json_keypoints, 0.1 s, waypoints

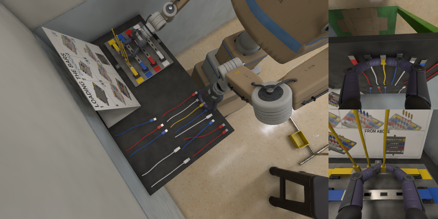R 609 -221 46, 90 14 -40, 16 -99 0, 7, tips 0 -11 146, 0 12 146. L 348 181 2, 34 6 -94, -19 98 -1, 8, tips 0 13 129, 0 -12 130. Base. Camera 629 321 860, -11 -22 -97, -91 42 0
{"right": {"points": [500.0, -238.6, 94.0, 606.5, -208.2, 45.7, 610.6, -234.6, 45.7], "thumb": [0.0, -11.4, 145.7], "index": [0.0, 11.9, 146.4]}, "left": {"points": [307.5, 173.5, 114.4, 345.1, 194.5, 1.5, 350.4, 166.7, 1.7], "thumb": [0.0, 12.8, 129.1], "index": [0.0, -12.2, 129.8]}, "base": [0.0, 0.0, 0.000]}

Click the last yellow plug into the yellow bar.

{"right": {"points": [499.7, -238.3, 94.0, 606.2, -211.3, 44.8, 609.3, -231.1, 44.7], "thumb": [0.0, -3.9, 142.6], "index": [0.0, 1.4, 141.4]}, "left": {"points": [307.3, 173.0, 118.6, 345.5, 190.2, 5.7, 349.3, 170.6, 5.7], "thumb": [0.0, 11.0, 128.6], "index": [0.0, -8.1, 128.4]}, "base": [0.0, 0.0, -0.001]}
